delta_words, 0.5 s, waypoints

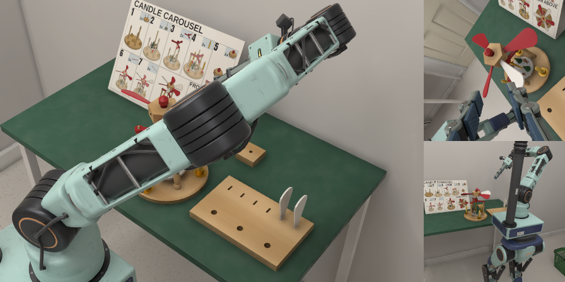R 28 689 936, -64 70 33, 76 51 39, 40. Base. Camera 1061, 0 67 75, 100 0 0

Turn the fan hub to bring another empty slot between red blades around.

R left 82 down 8 away 62 tipnear 6 ccw 7 tipright 20 B499500500
